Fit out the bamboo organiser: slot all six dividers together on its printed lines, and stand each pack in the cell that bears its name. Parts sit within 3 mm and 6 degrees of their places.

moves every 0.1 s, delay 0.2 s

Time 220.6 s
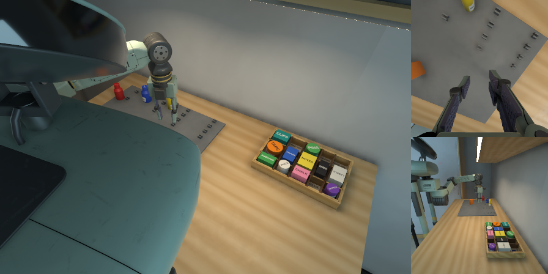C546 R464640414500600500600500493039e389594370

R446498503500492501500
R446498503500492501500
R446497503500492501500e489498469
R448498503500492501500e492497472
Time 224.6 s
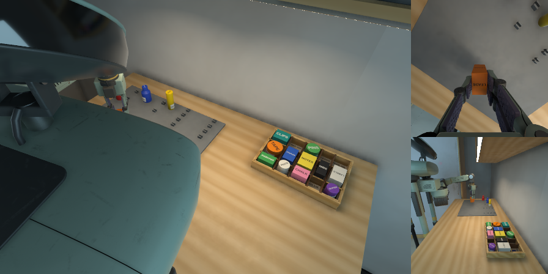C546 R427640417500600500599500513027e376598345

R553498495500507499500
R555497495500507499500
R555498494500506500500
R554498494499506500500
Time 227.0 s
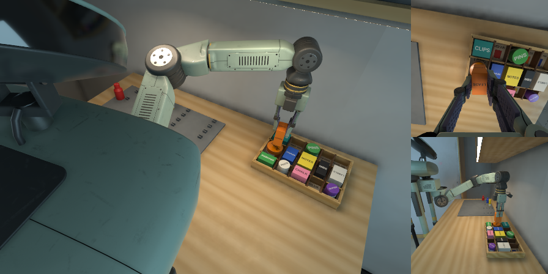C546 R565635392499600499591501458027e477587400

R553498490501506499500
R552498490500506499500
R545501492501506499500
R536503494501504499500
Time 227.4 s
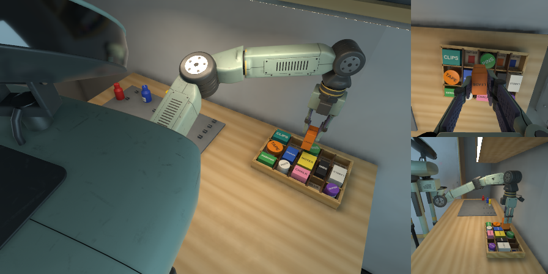C546 R588634387499600499587501450027e500589392

R524507496501503499500
R511509499
R503506502
hold
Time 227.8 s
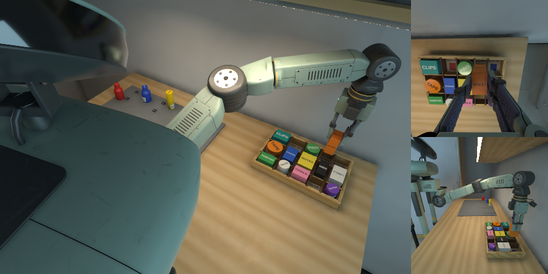C546 R603635383499600500583501444027e515592382

hold
hold
hold
R499507499
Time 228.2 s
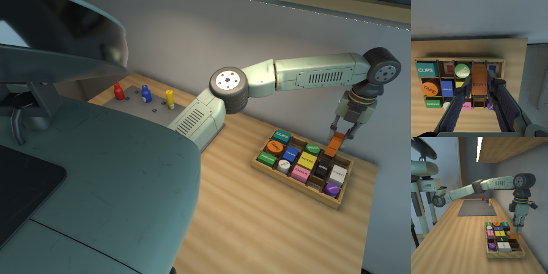C546 R604637383500600500583500444027e516593382

R499515499
R500519499499501500500
R500519500
R500518500
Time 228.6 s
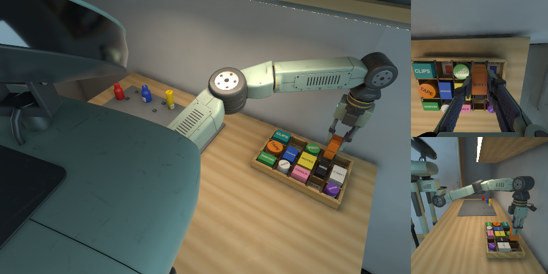C546 R604641383500600500583500444027e515594383

R499517500
R500515500
R500512500
R500508500
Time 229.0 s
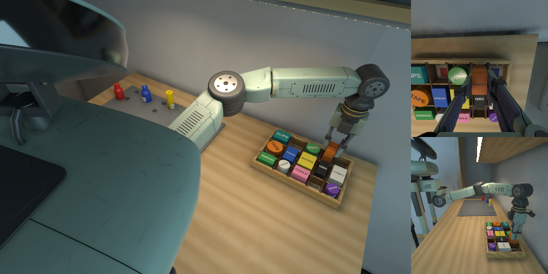C546 R604648383500600500582500443027e514597385

R500504500
R500502500
hold
hold
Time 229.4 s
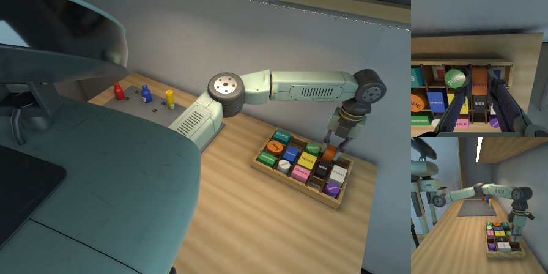C546 R604651383500600500582500443027e514599386

R500501500500500500510
R500501500500500500506
hold
hold
hold
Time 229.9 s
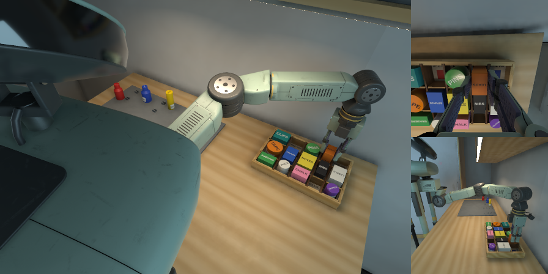C546 R604652383500600500582500443034e514599386

hold
R500489500
R499477500
R492466503
R483464508
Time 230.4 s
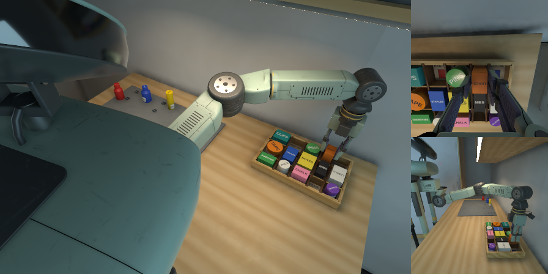C546 R604649383500600500582500443033e514599386

R468472515
R456482519
R449492522
R449498522
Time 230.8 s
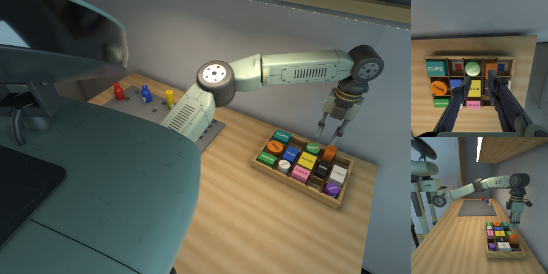C546 R594636387500600500582500443033e508592388

R447501523e448499520
R446501524500501500500e448503518
R448501523e449502513
R448501523
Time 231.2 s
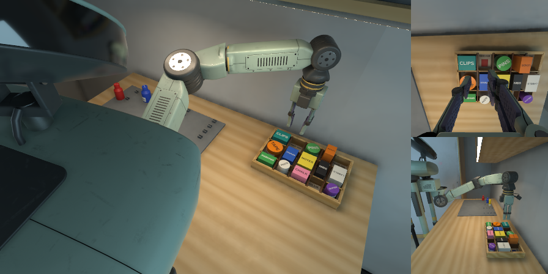C546 R572635397501600500582500443033e486589398

R448501523499500501500
R446502523
R447501523
R447501523
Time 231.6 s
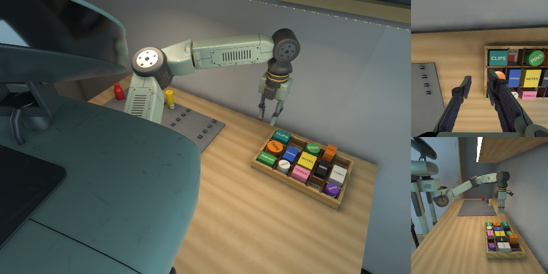C546 R551635408501600500582499443033e464589403

R449501522500501501500
R448501523
R448501523
R449501523
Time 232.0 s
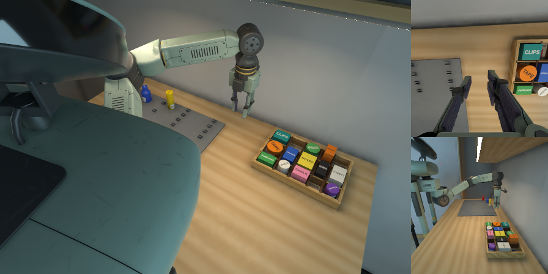C546 R528635418501600500581500442033e443591402

R448501523
R447500523e465510488
R448500522499501500500
R448501523
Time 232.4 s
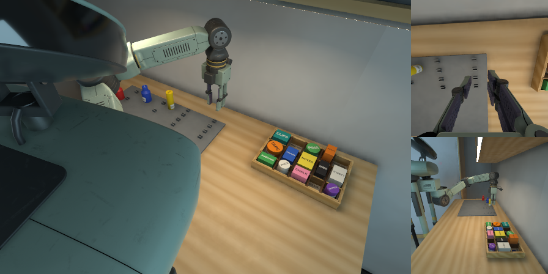C546 R506636428500600500581500442033e425593398

R448501523
R449501522e476496482
R448500523501500501500e478490480
R447500523e481494483
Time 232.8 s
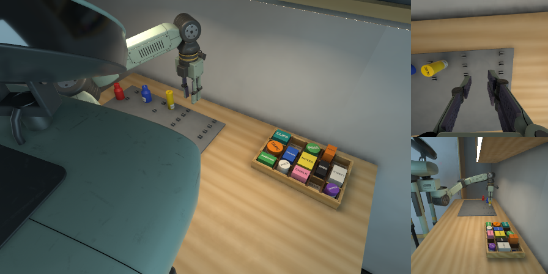C546 R485636439501600499581499441033e412598393

R449500522
R449501522500501500500
R448501522
R449501522
